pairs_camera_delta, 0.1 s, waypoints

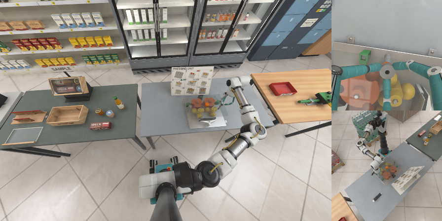R 549 -72 1051, 0 48 88, -28 84 -46, 23, tips 0 -17 198, 16 9 199, -16 10 199. Base. Camera 1013, -1 -48 -87

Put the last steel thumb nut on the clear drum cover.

position x=+0 y=+3 z=+6 grip=-14 thumb thumb_x=+0 thumb_y=+11 thumb_z=-3 index index_x=-17 index_y=-10 index_z=-6 middle middle_x=+17 middle_y=-7 middle_z=-6 | base forward=+0 left=+0 turn_left=+0.0
